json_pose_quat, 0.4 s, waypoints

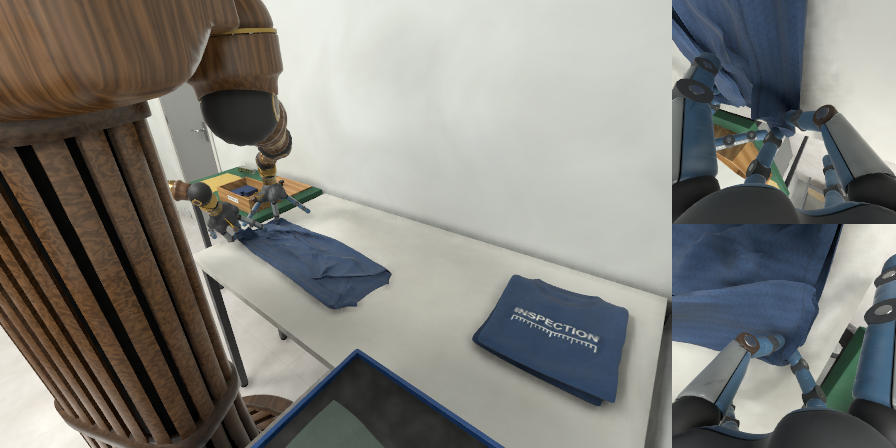R 762 150 20, -5 -4 -100, 83 55 -7, 6, tips 0 -12 179, 144 0 160, 0 13 180, -146 0 157. L 591 238 45, 53 -1 -85, -83 -24 -51, 0, tips 0 14 177, 116 0 177, -1 -6 179, -116 0 177. Base. Camera -422 -579 694, 83 31 -47, 31 -95 -8
{"right": {"position": [0.762, 0.150, 0.020], "rotation": [0.013, -0.473, -0.881, 0.031], "gripper": 0.006, "thumb": [0.000, -0.012, 0.179], "index": [0.144, 0.000, 0.160], "middle": [0.000, 0.013, 0.180], "ring": [-0.146, 0.000, 0.157]}, "left": {"position": [0.591, 0.238, 0.045], "rotation": [0.165, -0.755, 0.596, -0.218], "gripper": 0.000, "thumb": [0.000, 0.014, 0.177], "index": [0.116, 0.000, 0.177], "middle": [-0.001, -0.006, 0.179], "ring": [-0.116, 0.000, 0.177]}, "base": [0.000, 0.000, 0.000]}

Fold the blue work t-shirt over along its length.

{"right": {"position": [0.763, 0.151, 0.018], "rotation": [0.015, -0.473, -0.881, 0.033], "gripper": 0.000, "thumb": [0.000, -0.014, 0.179], "index": [0.147, 0.000, 0.157], "middle": [0.000, 0.003, 0.180]}, "left": {"position": [0.592, 0.237, 0.044], "rotation": [0.165, -0.756, 0.595, -0.217], "thumb": [0.000, -0.006, 0.164], "middle": [0.000, 0.028, 0.152], "ring": [-0.116, 0.000, 0.176]}}
